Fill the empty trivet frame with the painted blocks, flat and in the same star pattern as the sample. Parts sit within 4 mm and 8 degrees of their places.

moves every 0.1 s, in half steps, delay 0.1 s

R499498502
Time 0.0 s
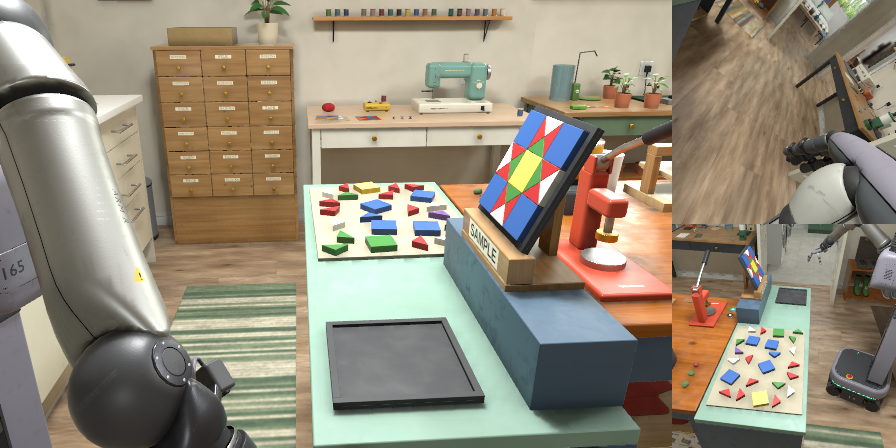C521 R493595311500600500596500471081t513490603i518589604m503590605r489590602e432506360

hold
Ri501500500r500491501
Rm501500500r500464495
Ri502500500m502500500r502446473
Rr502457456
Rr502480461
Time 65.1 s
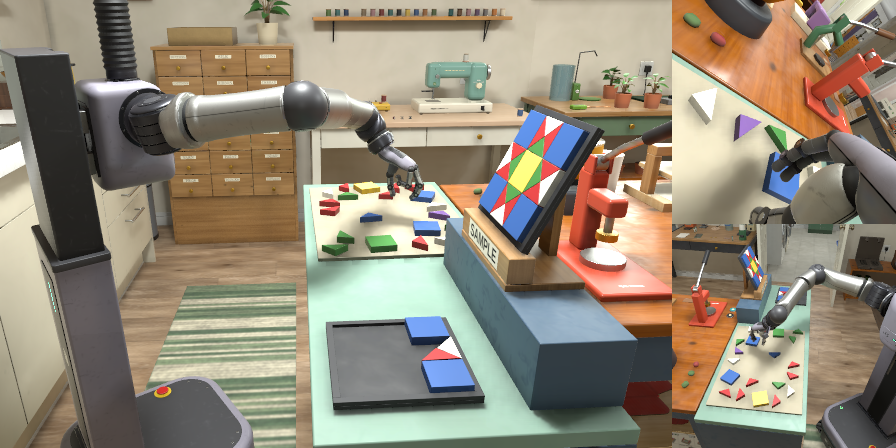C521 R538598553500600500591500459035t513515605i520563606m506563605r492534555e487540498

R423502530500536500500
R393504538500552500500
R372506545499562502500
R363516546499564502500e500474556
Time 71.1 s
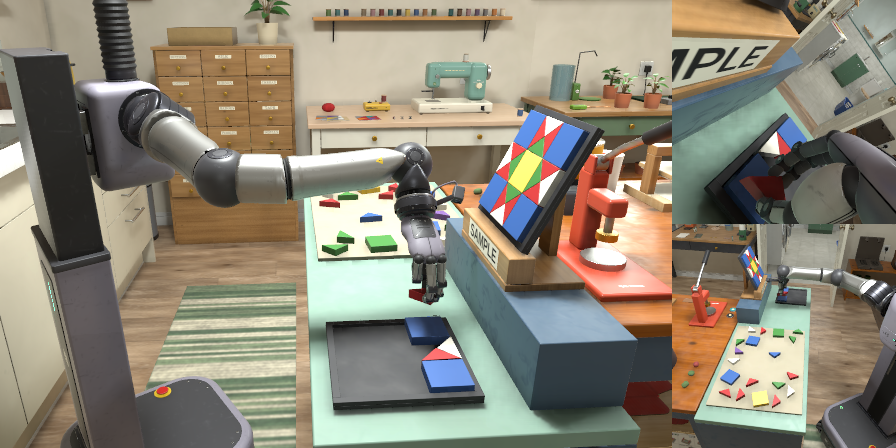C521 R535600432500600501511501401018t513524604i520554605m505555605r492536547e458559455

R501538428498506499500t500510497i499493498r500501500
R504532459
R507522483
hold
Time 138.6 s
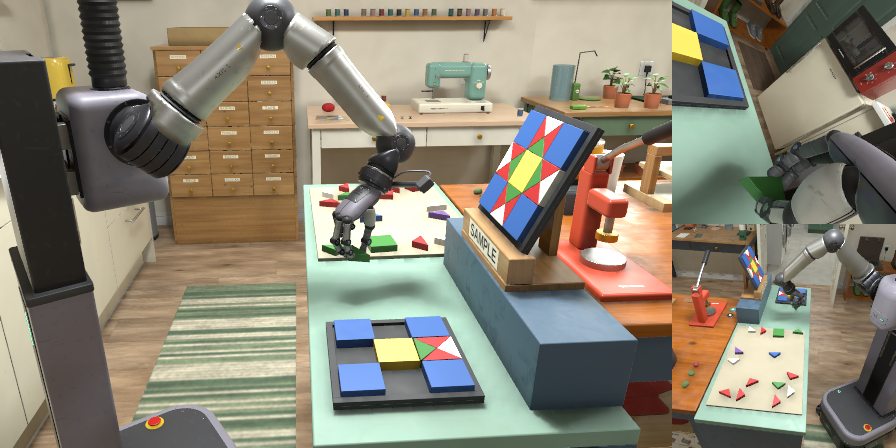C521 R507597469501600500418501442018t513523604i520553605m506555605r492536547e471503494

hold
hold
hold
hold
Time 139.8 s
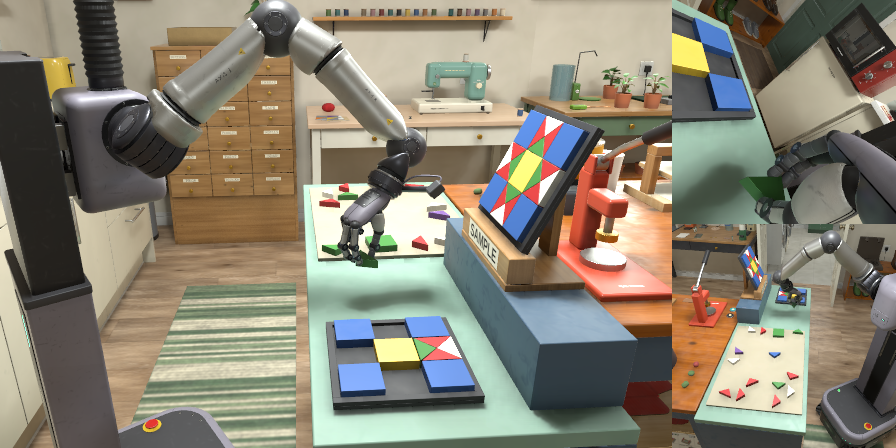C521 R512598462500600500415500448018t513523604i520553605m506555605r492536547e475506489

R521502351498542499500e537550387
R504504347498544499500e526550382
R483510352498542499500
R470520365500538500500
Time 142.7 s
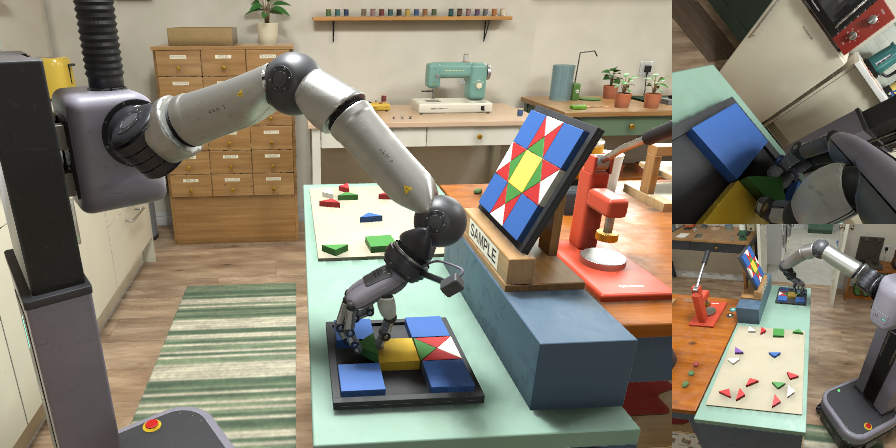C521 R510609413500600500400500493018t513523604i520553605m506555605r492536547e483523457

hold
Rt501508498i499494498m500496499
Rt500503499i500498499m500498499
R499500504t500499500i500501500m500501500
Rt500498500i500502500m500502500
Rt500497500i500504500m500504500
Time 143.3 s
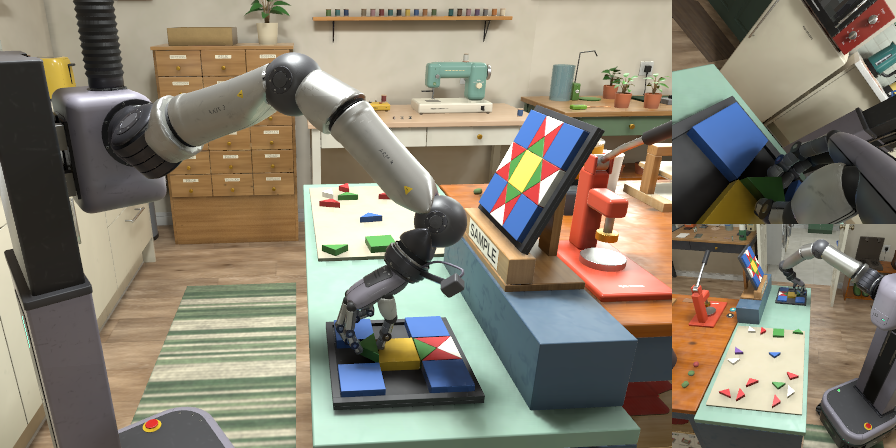C521 R510609413500600500400500493020t513522604i521553605m506556605r492536547e483524457

Rt500496500i500504500m500504500
Rt500494500i500508500m500506500r500499503
Rt500496500r500499504
Rr500499504
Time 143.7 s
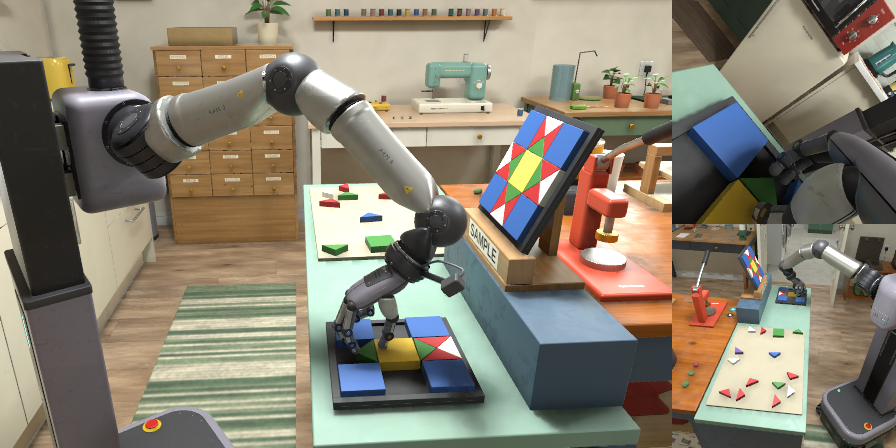C521 R510609413500600500400500493031t513517604i521560605m506562605r492535548e483524457

Ri499502500r500499505
Rr500499504
Rr500499503
Rr500500502
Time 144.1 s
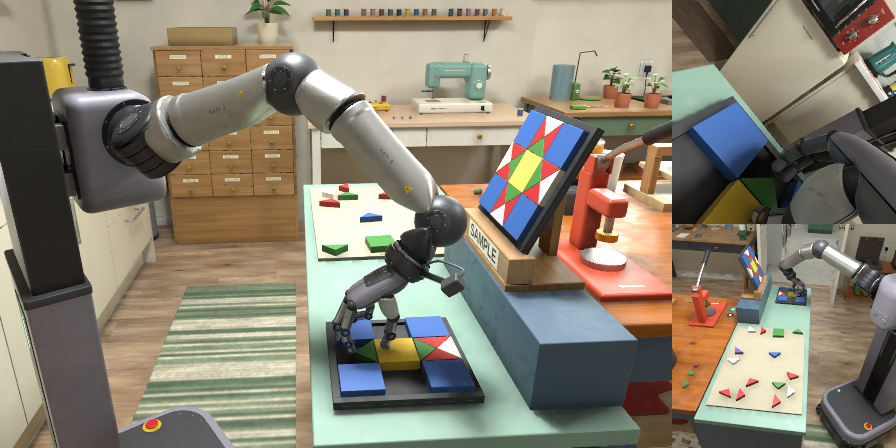C521 R510609413500600500400500493035t513516604i520563605m506563605r492534554e483524457

R498492506
R498484506
R497468515500494500500
R496458527500488500500e491476503
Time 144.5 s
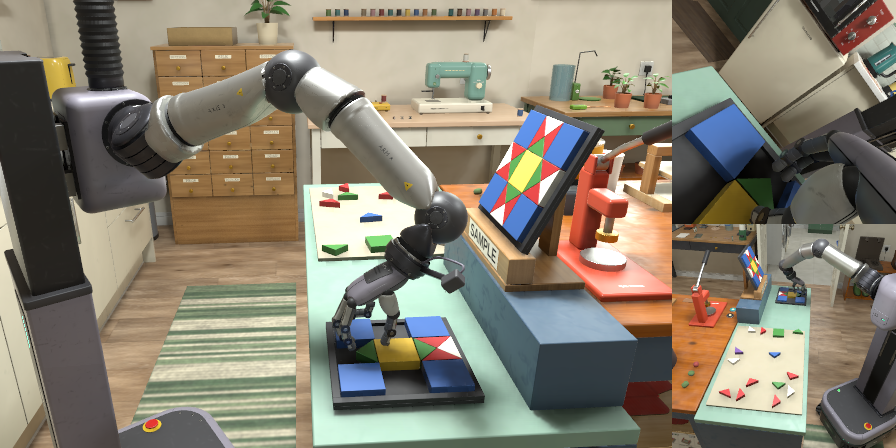C521 R510607414500600500400500492035t513516604i520563605m506563605r492534555e483523458

R494456554500476500500e486458524
R488464580499464502500
R487478610499450502500
R484488632500440500500
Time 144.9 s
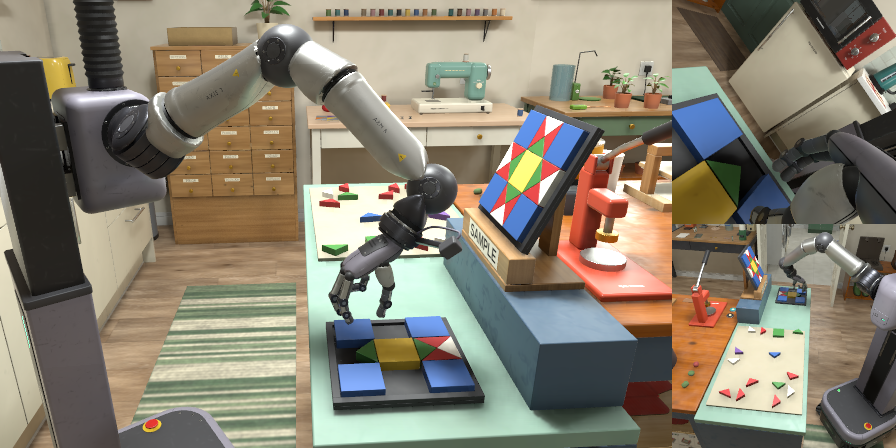C521 R509600425500600500404500473035t513516604i520563605m506563605r492534555e479511468

R482496646500434500500e470450589
R480500652500432500500e464456587
R480502652499430502500e461464585
R480502652499430502500e457470582
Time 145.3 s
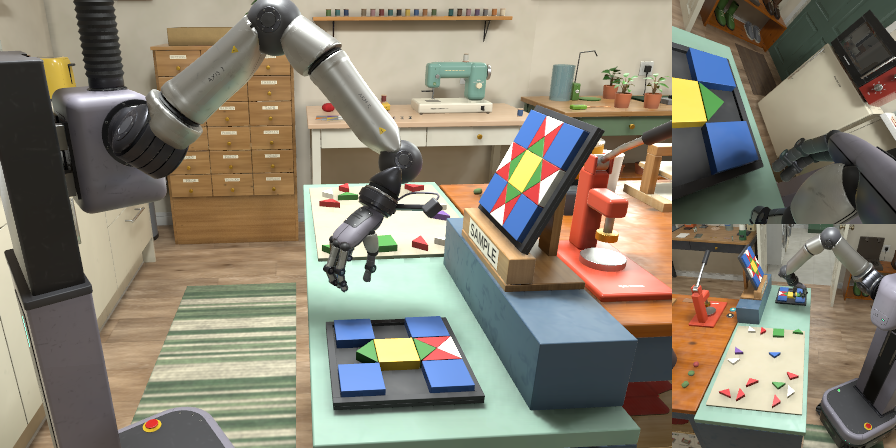C521 R506599450501600500422500438035t513516604i520563605m506563605r492534555e472502486

R482502653502430501500
R482502653502430501500
R482502653502430501500
R482502653500430500500e447490566
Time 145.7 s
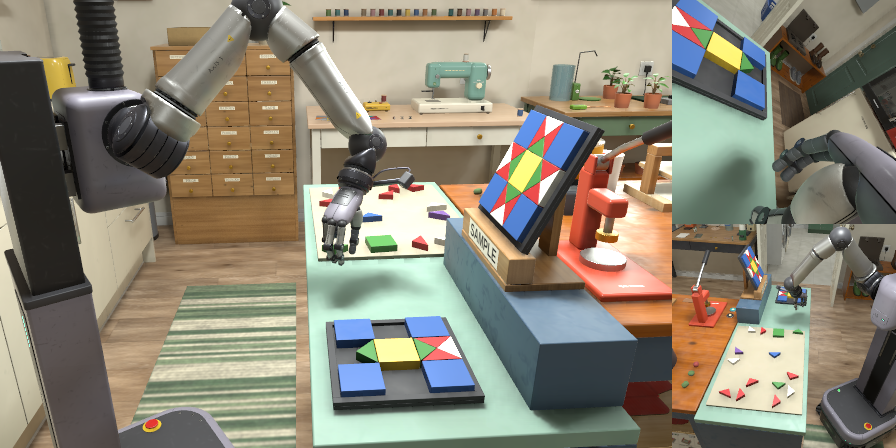C521 R503599473500600500450500414035t513516604i520563605m506563605r492534555e466499499

R481510647500432500500e454496558
R482522638500436500500e463506553
R486536615502446501500
R490546591502458501500
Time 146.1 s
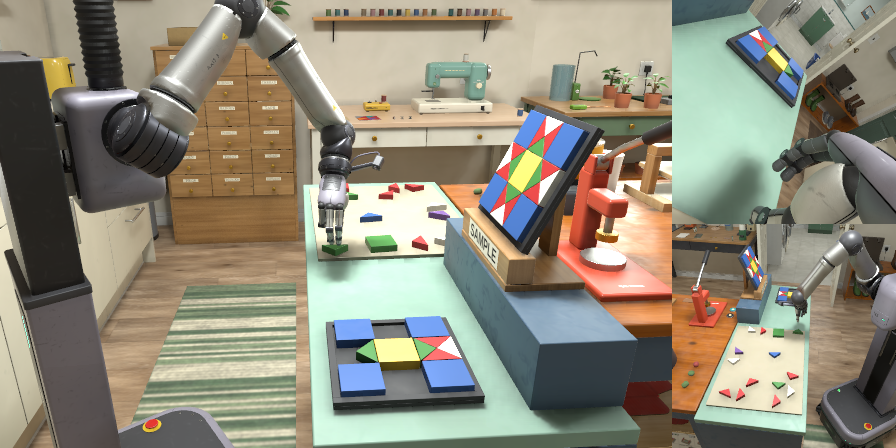C521 R499602499501600500491500400035t513516604i520563605m506563605r492534555e455500514

R495544560502474501500
R496536534500486500500
R499522516
hold
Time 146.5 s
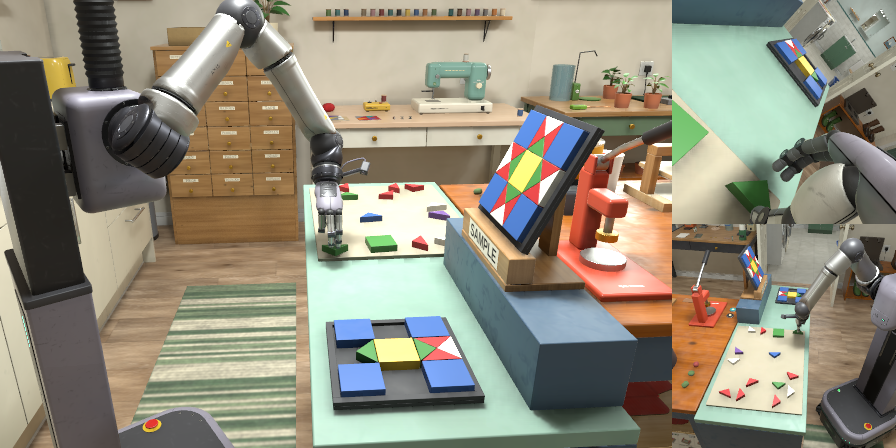C521 R498608507500600500503500400035t513516604i520563605m506563605r492534555e455503519

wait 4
R502502501
R504502501
hold
hold
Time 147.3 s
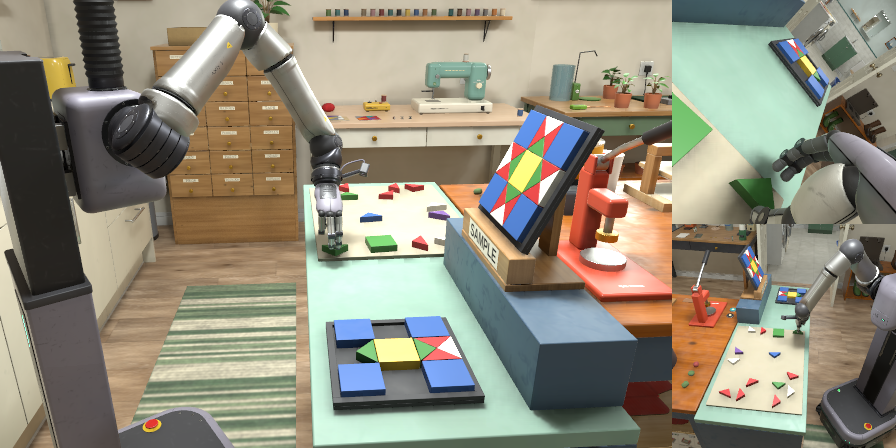C521 R498608507500600500503500400035t513516604i520563605m506563605r492534555e455504520

hold
R501516503t500503500i500497500m500497500
R502526504t500505500i500495500m500496500
R502526504m500496500
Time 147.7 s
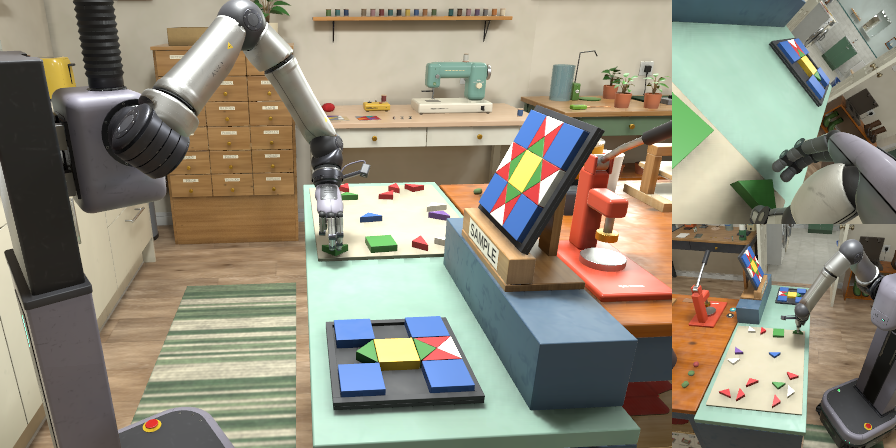C521 R499609507500600500503500400033t513517604i520562605m506562605r492534555e455505520

Rt500504500i500495500m500496500
Rt500503500i500495500m500496500
Rt500503500i500495500m500496500
Rt500504500i500495500m500496500
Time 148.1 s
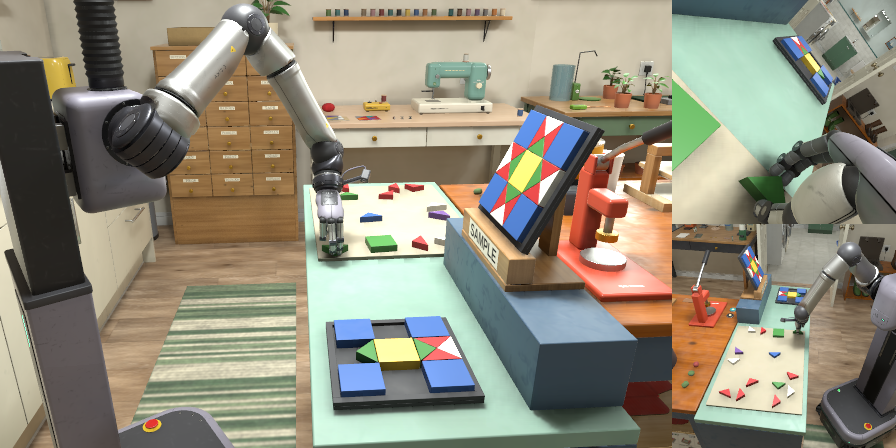C521 R499612507500600500503500400022t513521604i520555605m506556605r492534555e456507521

Rt500499500m500496500
Rt500502500i500498500m499500500
Rt500507498i500497499m500499499r500500499
Rt501513497i499496499m500497499r500500497
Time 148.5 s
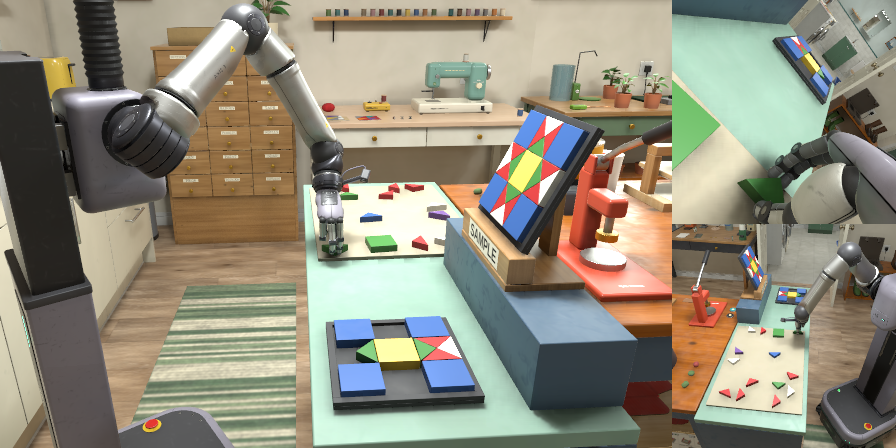C521 R499612507500600500503500400021t513521605i520553606m505555605r492534555e456507521

Ri499495498m500496498
R501496503t501511497i499494498m500494498
R501486503i499493498r500500498
R502472497r500500498
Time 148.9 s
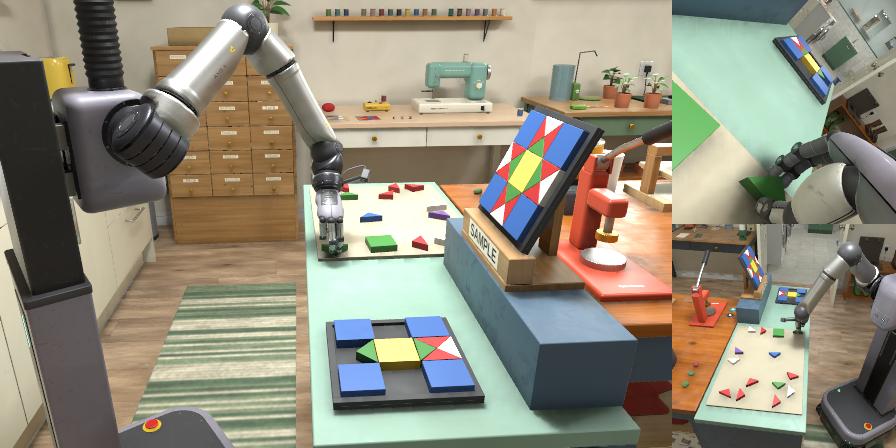C521 R499611507500600500503500400018t513523604i520553605m505555605r492534552e456506521

R505456486r500500498
R510448461
R516448431r500500498e501452440
R523460397e512458430
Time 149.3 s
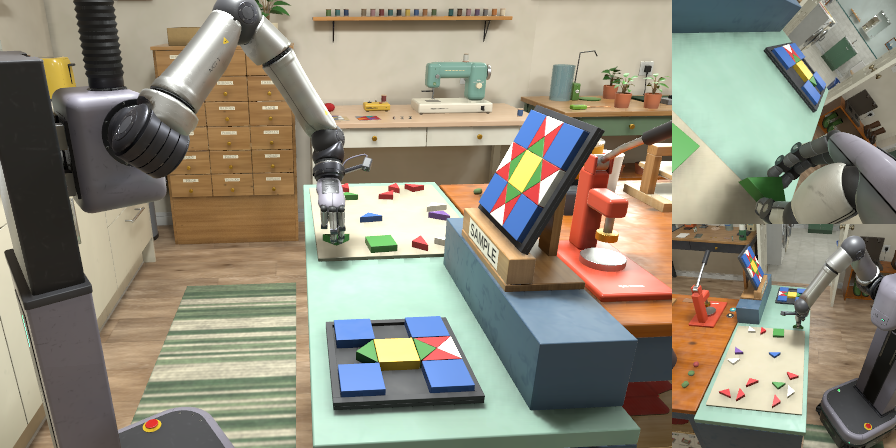C521 R500602501501600500503500400018t513523604i520553605m506555605r492534550e453500516

R530478370499498502500e527470426
R533492350r500501498e537482426
R535500341e544492423
R535500337500498500500e548498421
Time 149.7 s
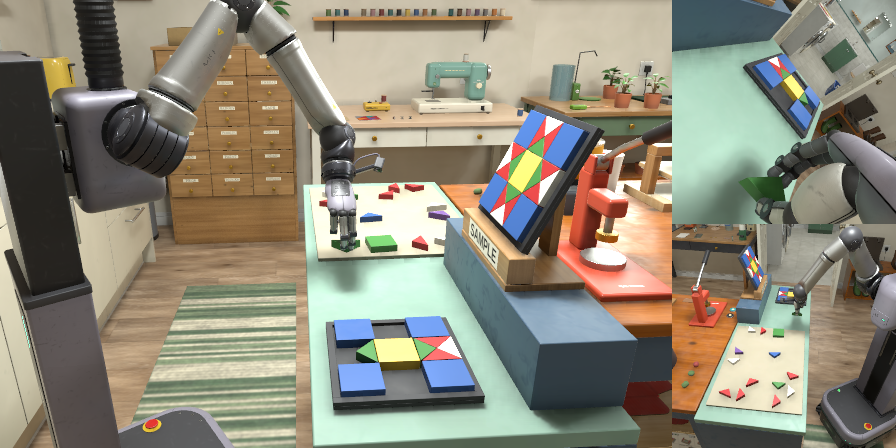C521 R506599476500600500504500400018t513523604i520553605m506555605r492535548e458496504

R536502335e551504416
R536500335498496499500r500501499e551510409
R536502335e552516400
R536502335e548520392
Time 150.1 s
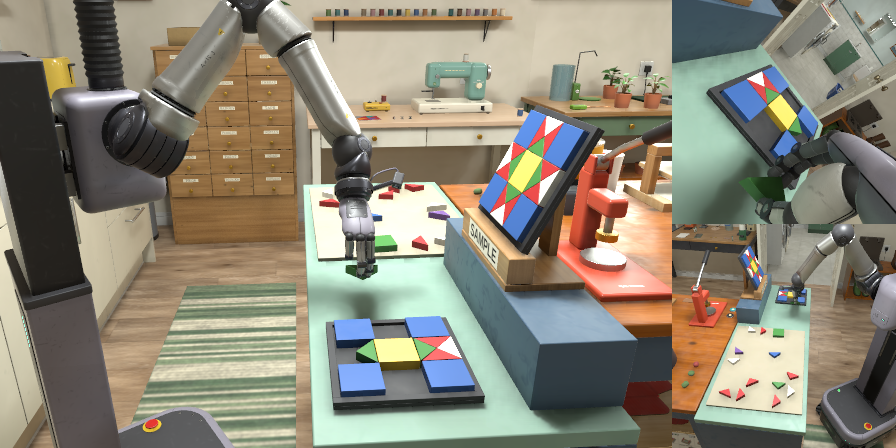C521 R511599452499600501506501400018t513523604i520553605m506555605r492536547e464496495

R538500334498498499500e543526382
R535504337498496499500e537534377
R534510343e533542375
R530522362e531550385
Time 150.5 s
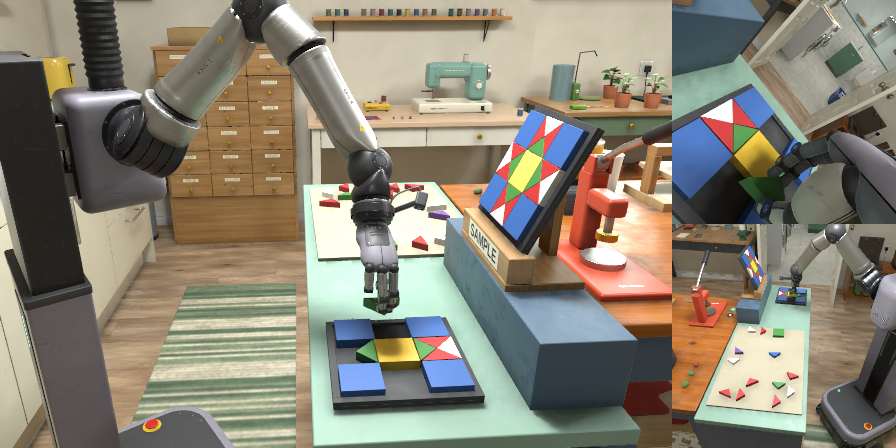C521 R517599423499600501507501400018t513523604i520553605m506555605r492536547e470499478

R524534388e530558401
R518538422e525556425
R511532456e519544448
R505520482e514532466
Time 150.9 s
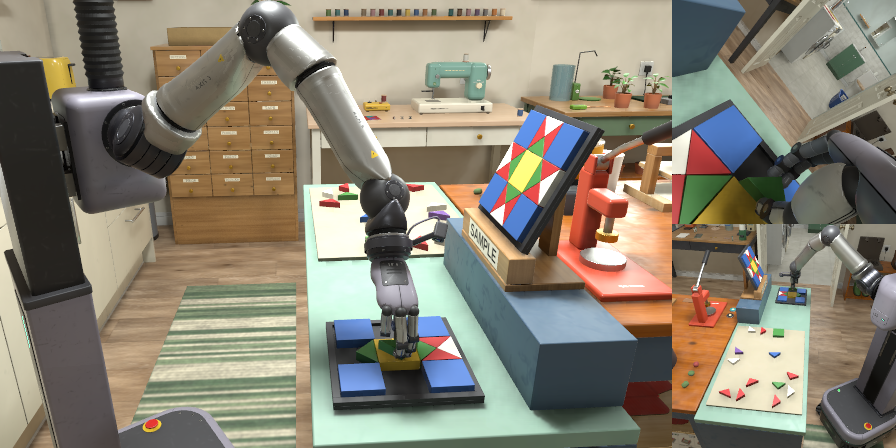C521 R521605404499600501508501400018t513523604i520553605m506555605r492536547e475507462

R502510497e508520474
R501506503498500499500e504516476
R501502503
Rt502511497
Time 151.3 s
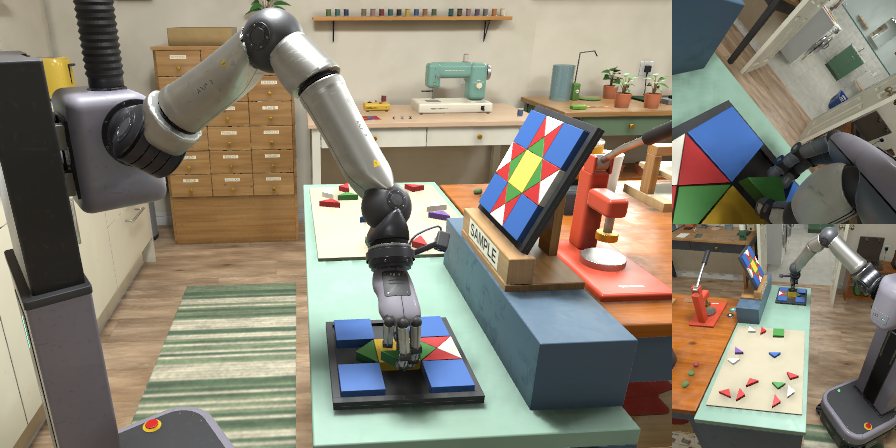C521 R522607403500600500508500400018t513523604i520553605m506555605r492536547e476509461

hold
hold
hold
hold
R498500506
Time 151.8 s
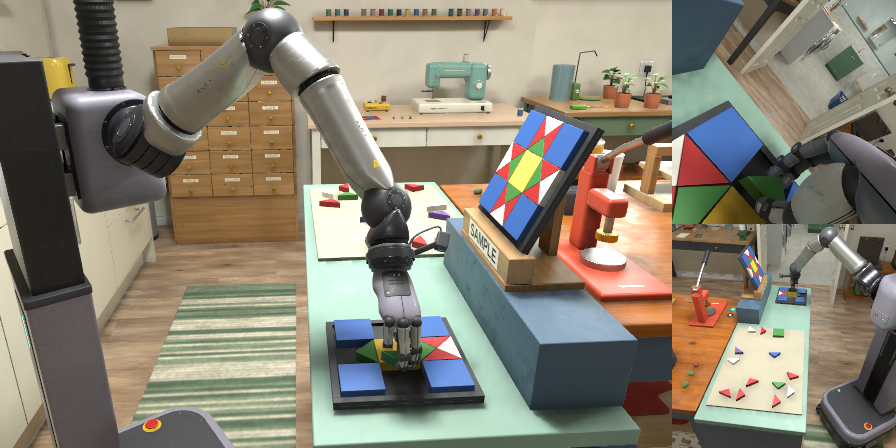C521 R522607403500600500508500400018t513523604i520553606m506555605r492536547e476509461

hold
hold
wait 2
R501502503500498500500
R501506503500496500500
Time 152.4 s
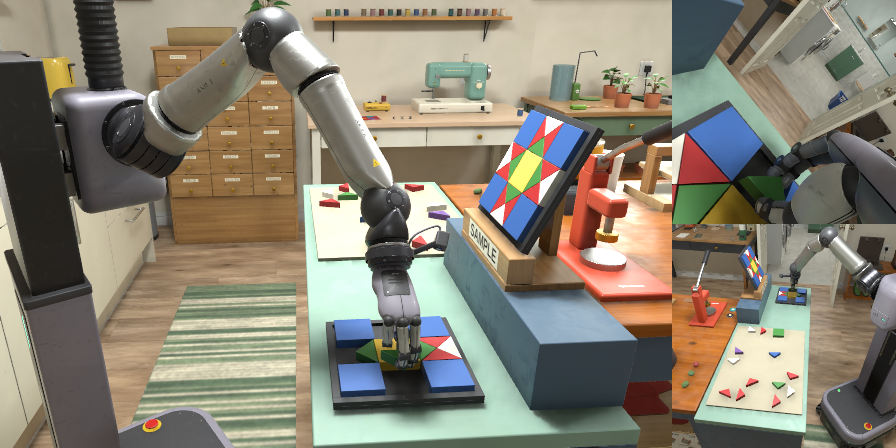C521 R521606403500600500508500400018t513523604i520553606m506555605r492536547e476508462

R501508503
R499512504
R499512504
R501510506
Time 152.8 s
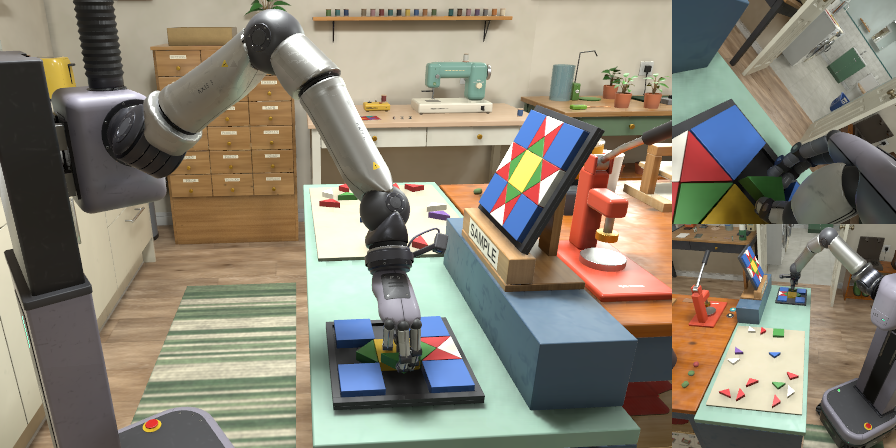C521 R522608403500600500509500400018t513523604i520553606m506555605r492536547e476509462

R501508506
hold
hold
hold
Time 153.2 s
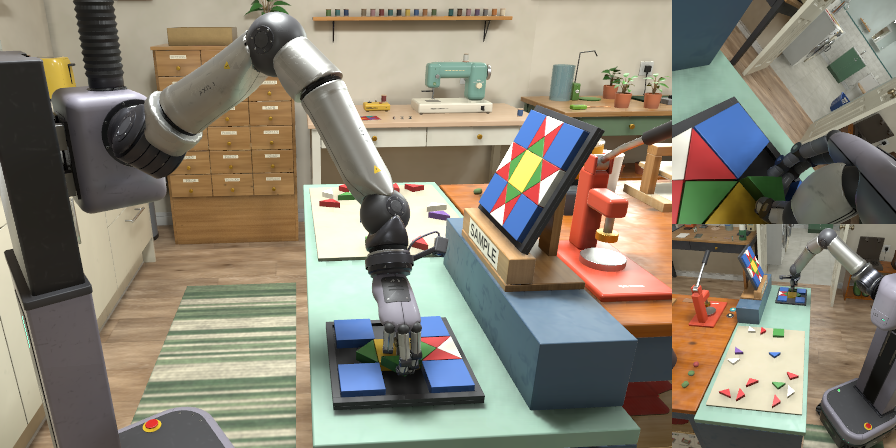C521 R522609403500600500509500400018t513523604i520553606m506555605r492536547e477510462

Rt501508498i499495498m500496499
R499500504t500503500i500498500m500499500
R499498504t500499500i500501500m500501500
Rt500498500i500502500m500502500
Rt500497500i500503500m500503500
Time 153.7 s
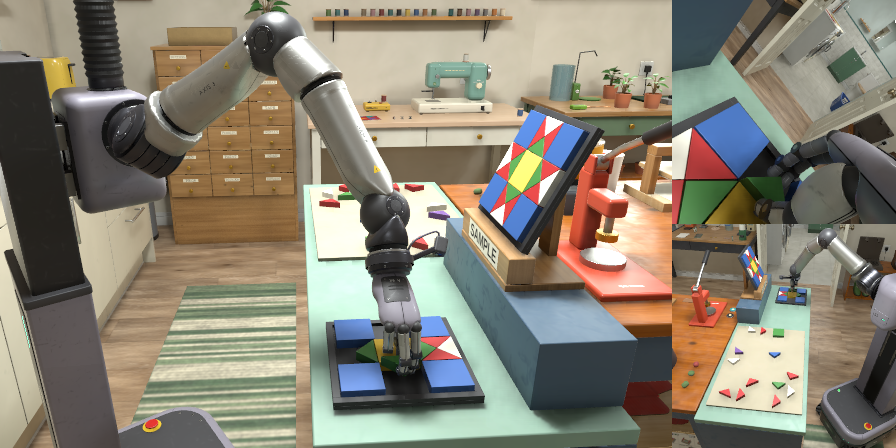C521 R522609404500600500509500400021t513521604i520554606m506556605r492536547e477510462

Rt500496500i500504500m500504500
Rt500494500i500508500m500506500r500499504
Rt500496500
Rr500499504
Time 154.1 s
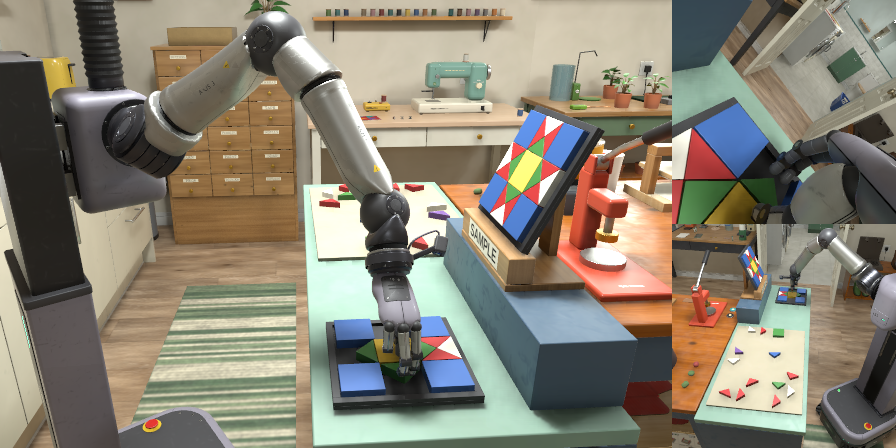C521 R522609404500600500509500400031t513517604i520560606m506561605r492535548e477510462

Rr500499505
hold
Rr500499504
R499500504
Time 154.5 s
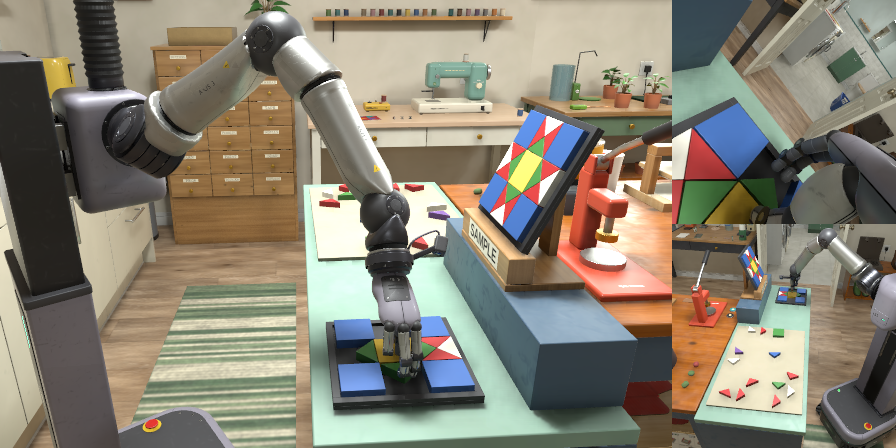C521 R522609404500600500509500400035t513516604i520563606m506563605r492534554e477510462

R499490504
R500474507500498500500
R501452516500494500500
R504436529500488500500
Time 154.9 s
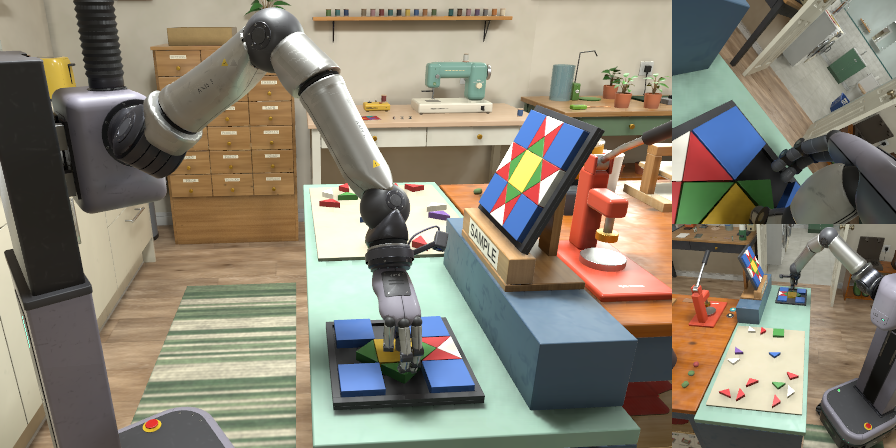C521 R522605404500600500511500401035t513515604i520563606m506563605r492533556e475507462

R508426559500474500500
R514424588500462500500
R519428620500448500500e446444526
R521438641500438500500e446448528
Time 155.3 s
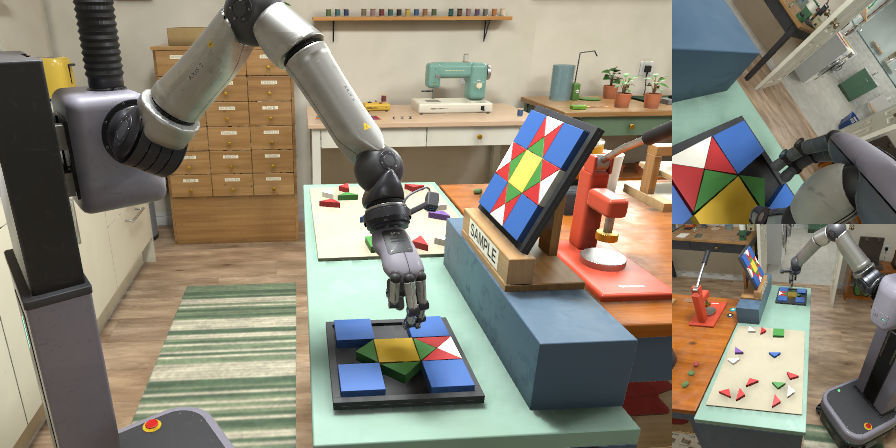C521 R523593414500600500526500403035t513515604i520563606m506563605r492533556e469499467

R521460656500430500500e454460531
R522480661500428500500e468474536
R521494663500426500500e477484537
R518500663500426500500e483490535
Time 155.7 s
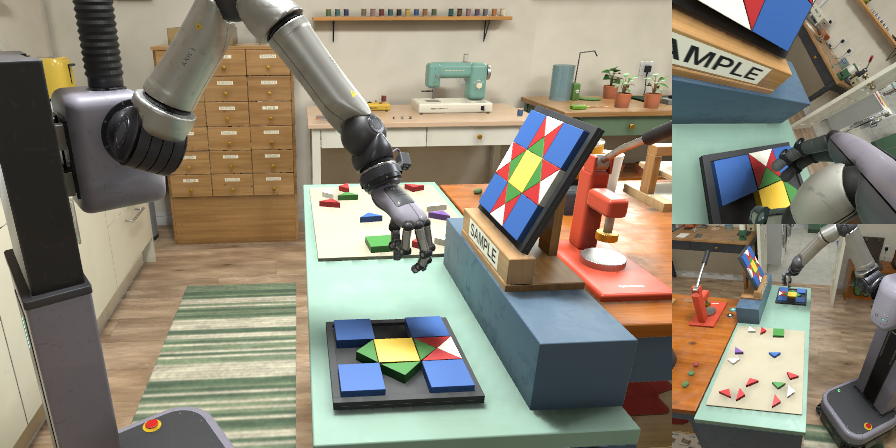C521 R527587440500600500562500422035t513515604i520563606m506563605r492533556e460491476

R515502664500426500500
R511502663502426501500
R508502664502426501500
R505502664502426501500
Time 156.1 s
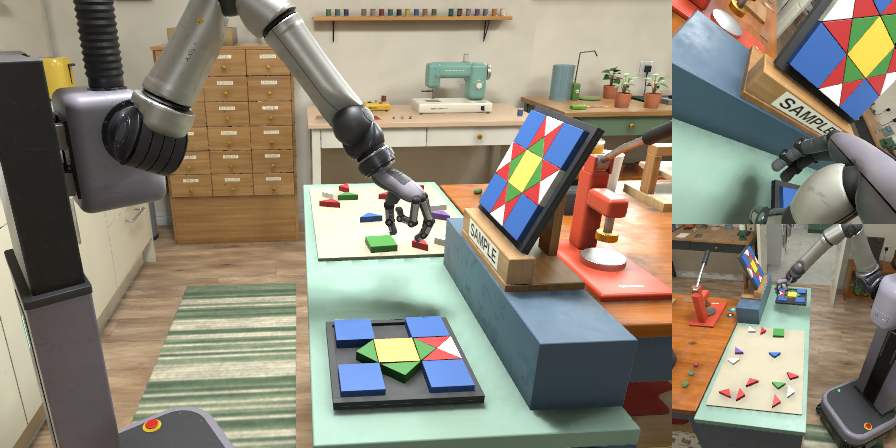C521 R530586471500600500592500461035t513515604i520563606m506563605r492533556e456489488

R500502665500426500500
R497504666500426500500
R492504665500424500500
R489504663502424501500e531508438
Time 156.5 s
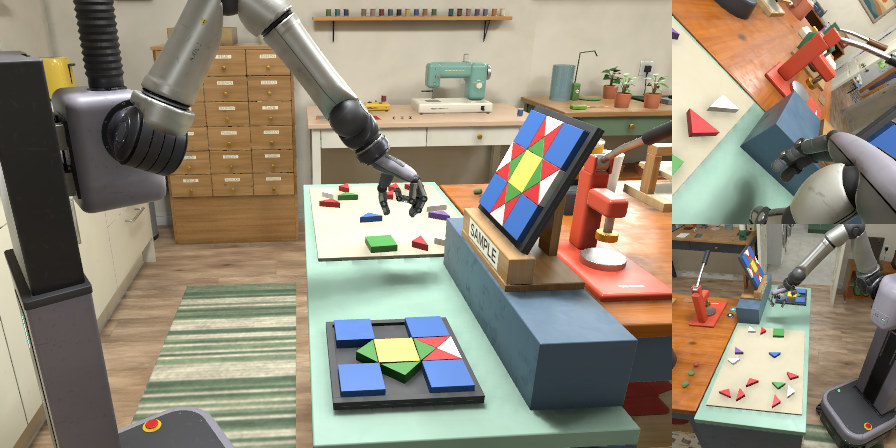C521 R529587499500600499600500504035t513515604i520563606m506563605r492533556e455489491

R486502661502424501500e548518414
R483502661503426499500e563534405
R479500660503426499500e575550413
R475500663503426499500e581566429
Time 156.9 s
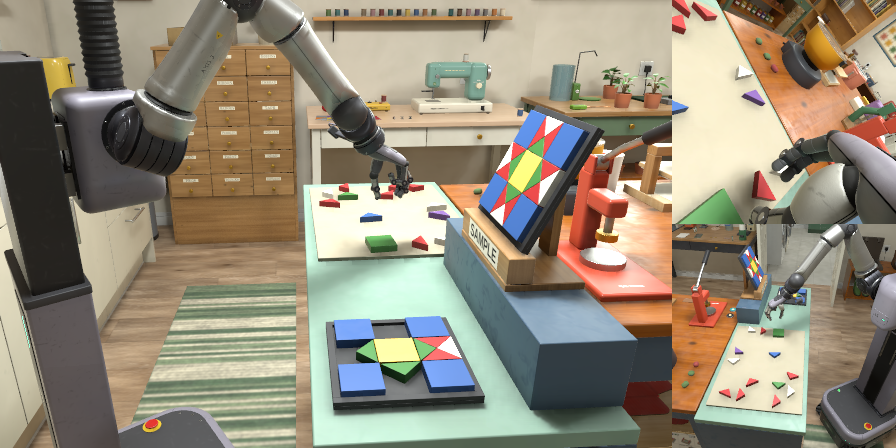C521 R526587526500600499588500547035t513515604i520563606m506563605r492533556e464494481

R471500660502426501500e583578451
R468502658500426500500e581588471
R465504656500426500500
R463508655502426501500
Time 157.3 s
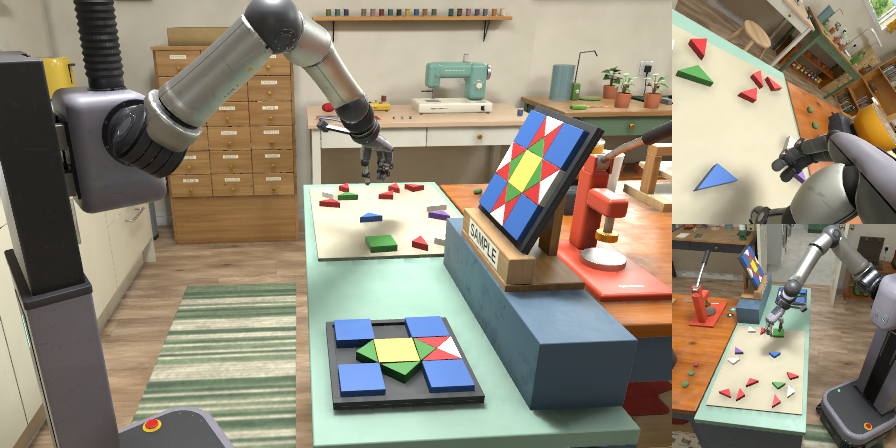C521 R521586550500600499564501577035t513515604i520563606m506563605r492533556e474503478

R460522655502428501500
R459540654502428501500
R458564648502430501500
R459582640502434501500
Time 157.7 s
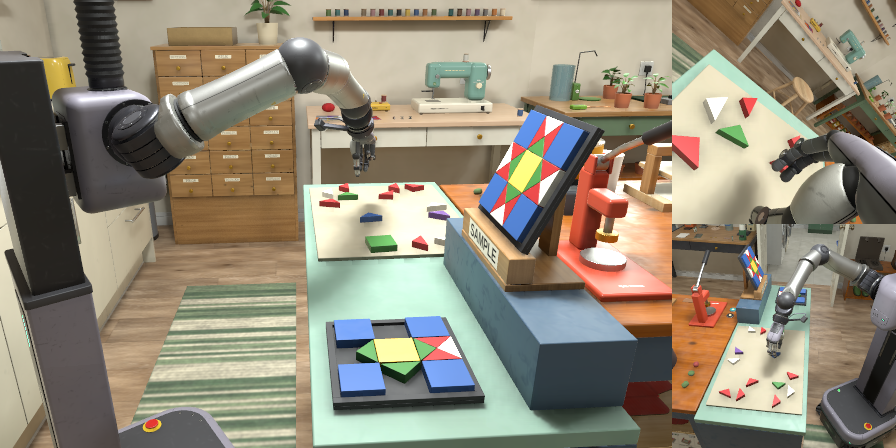C521 R513591579501600499520501598035t513515604i520563606m506563605r492533556e485525494

R465590617502446501500
R473588591502458501500
R484572557502474501500
R493552531502486501500
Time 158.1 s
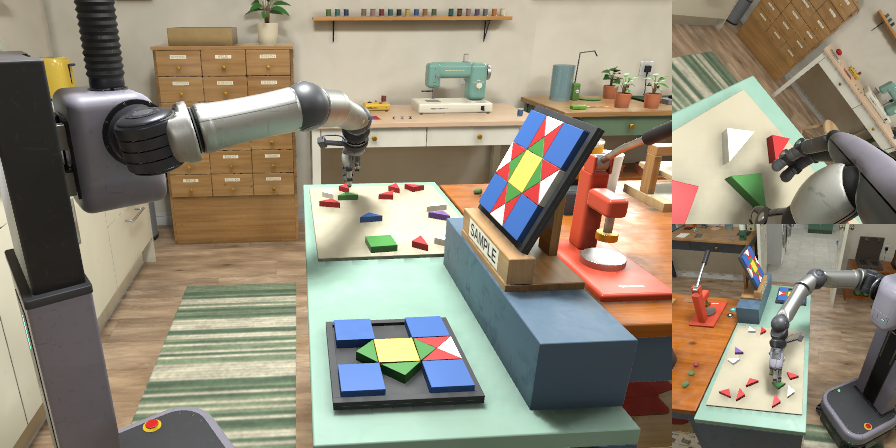C521 R508603595500600500494500600035t513515604i520563606m506563605r492533556e484540507

R497530515
hold
hold
hold
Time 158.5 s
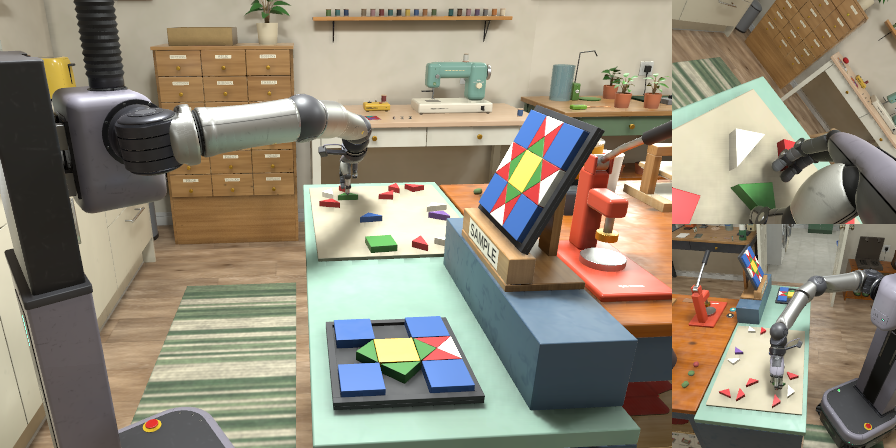C521 R507608598500600500490500600035t513515604i520563606m506563605r492533556e483546512

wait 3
R505506503
hold
R505506503
hold
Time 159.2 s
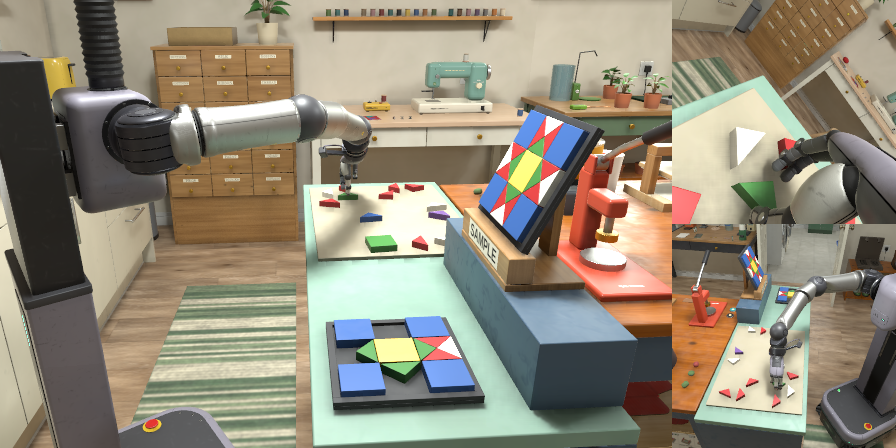C521 R507608597500600500490500600035t513515604i520563606m506563605r492533556e483547512

hold
R505516503t500505500i500494500m500495500
R505528503
R505526503t500505500i500494500m500495500
R504518505t500504500i500493500m500495500
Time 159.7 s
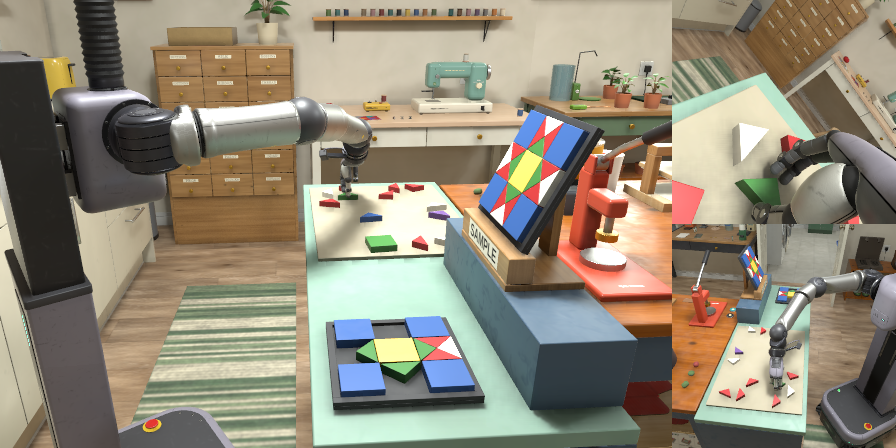C521 R507611597500600500491500600025t513520604i520558606m506558605r492533556e483548512

Rt500504500i500494500m500495500
Rt500504500i500493500m500495500
Rt500501500i499498500m500499500
Rt500506499i499497499m500498499r500500499
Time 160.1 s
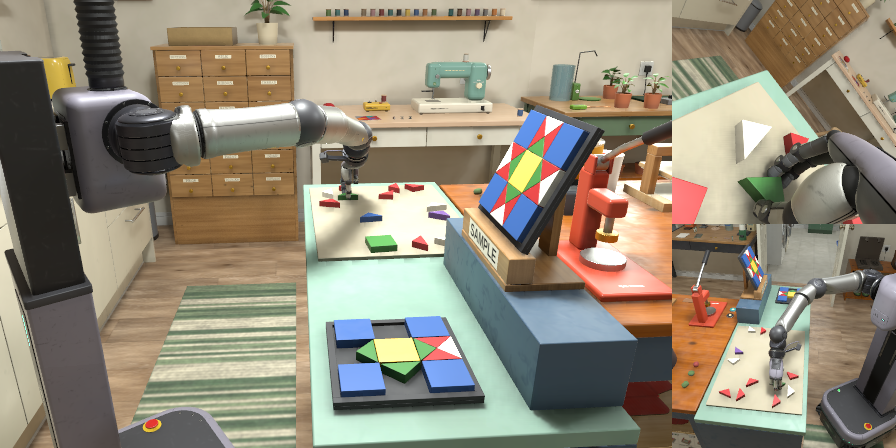C521 R507612597500600500491500600020t513521605i521553606m506554606r492533556e482549512

Rt501511497i499495498m500497498r500500497
Rt501512497i499494498m499496498
Rt501513497i499492498m499494498
Rt501512497r500500498
R502498504r500500498
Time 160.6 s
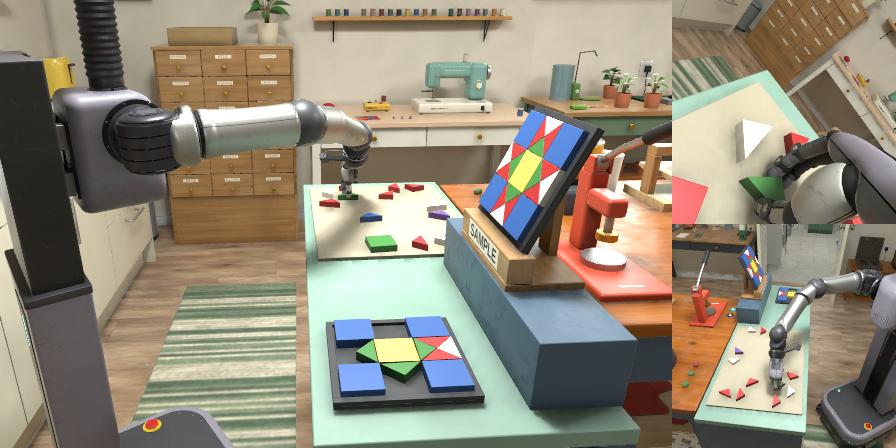C521 R507612597500600500491500600017t513523604i521552606m505554605r492534552e482549512

R502488504r500500498
R504472498
R503456485r500500498e522464454
R505448462e530454428
